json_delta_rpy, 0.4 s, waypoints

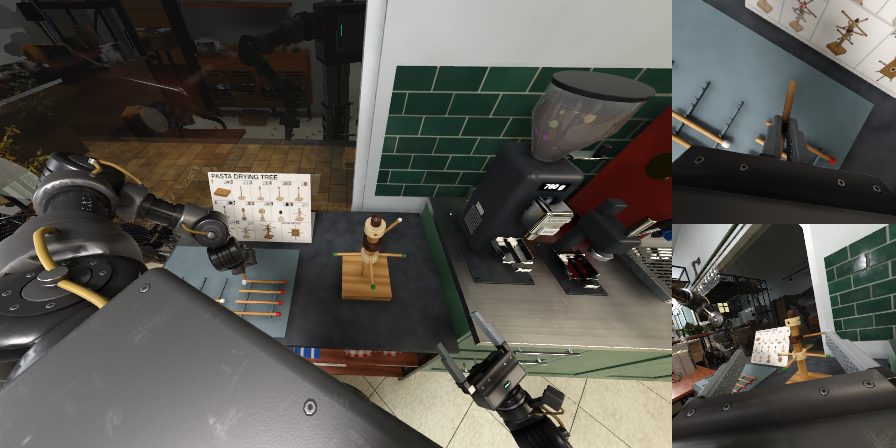R 372 -130 1092, 48 84 24, 87 -50 0, 110. L 334 523 921, 27 33 -90, 70 -71 -5, 9. Base. Camera 119 37 1611, 58 31 -75, 47 -88 0

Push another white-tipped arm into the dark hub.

{"right": {"position": {"x": 0.1, "y": 0.0, "z": -0.2}}, "left": {"position": {"x": 52.0, "y": -52.2, "z": 27.2}, "rotation": {"roll": 0.8, "pitch": 0.8, "yaw": -33.3}, "grip": 0.00}, "base": {"forward": 0.0, "left": 0.3, "turn_left": 0.0}}
